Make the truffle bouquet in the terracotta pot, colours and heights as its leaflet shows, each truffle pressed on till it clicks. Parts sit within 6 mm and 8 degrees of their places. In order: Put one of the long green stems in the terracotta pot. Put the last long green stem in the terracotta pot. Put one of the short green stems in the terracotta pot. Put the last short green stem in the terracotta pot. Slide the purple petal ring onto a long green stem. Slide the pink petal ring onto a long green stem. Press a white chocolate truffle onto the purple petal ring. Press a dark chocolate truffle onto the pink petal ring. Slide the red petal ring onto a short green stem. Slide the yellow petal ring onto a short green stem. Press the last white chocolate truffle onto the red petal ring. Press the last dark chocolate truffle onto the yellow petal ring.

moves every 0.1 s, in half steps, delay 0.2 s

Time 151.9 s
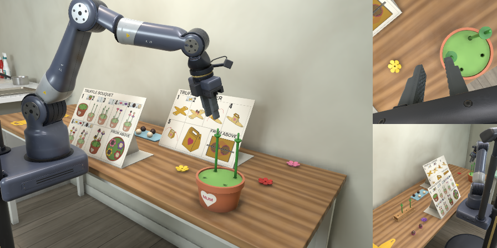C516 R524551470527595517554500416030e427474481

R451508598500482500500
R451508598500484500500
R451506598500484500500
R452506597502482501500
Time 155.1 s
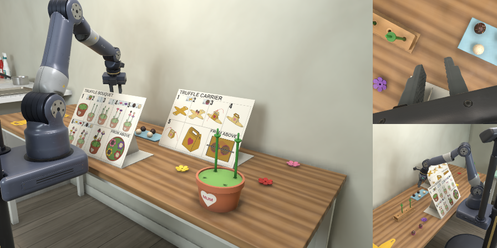C516 R410564623499595532600499506030e390471532

R432516554501486503500
R454522536502490501500
R477526516
R494518504502498501500
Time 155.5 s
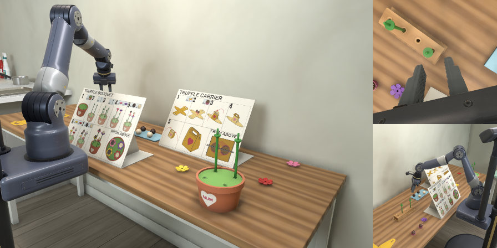C516 R394568636495595531598500517030e387476542

hold
R501500498
hold
hold
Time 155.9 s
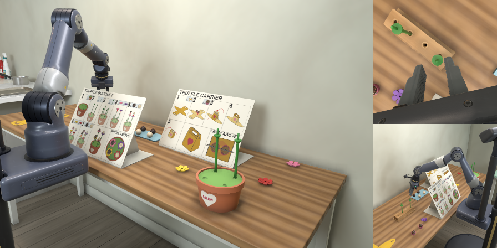C516 R392571638494595532598500519030e386477543

hold
R502498496
R505496494
hold
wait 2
